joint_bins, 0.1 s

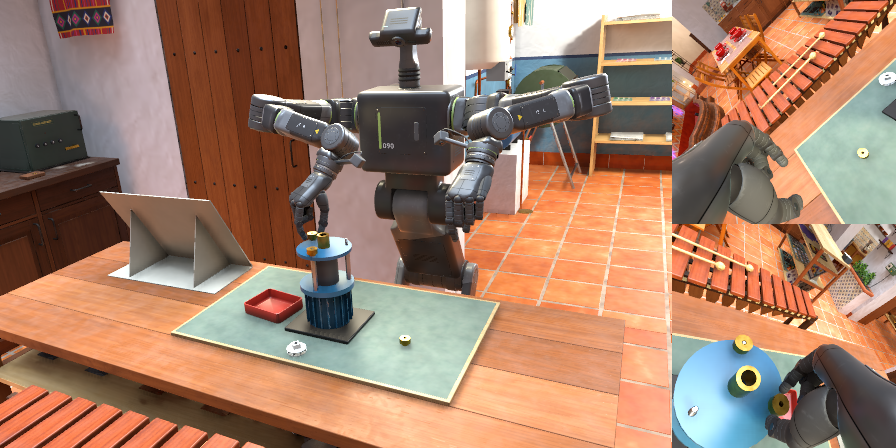R joints 101 14 -103 88 65 -89 106, 538 -41 1072, 0 1 -100, 86 -50 0, 16, tips 16 25 124, 15 69 126, 6 43 66, -10 40 58, -21 40 53. L joints 117 60 -117 99 83 -53 34, 534 313 1113, 0 0 -100, -99 15 0, 21, tips 14 -22 124, 15 -73 126, 6 -43 73, -10 -41 66, -21 -39 59. Torso joints 378. Base. Camera 1572 613 1519, -82 -47 -33, -47 88 -7

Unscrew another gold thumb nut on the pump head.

124 115 130 104 138 108 154 41 127 129 128 128 127 128 128 128 131 128 128 131 128 128 130 128 128 128 128 128 128 128 55 128 128 128 128 128 128 128 128 128 128 128 128 128 128 128 128 128 128 128
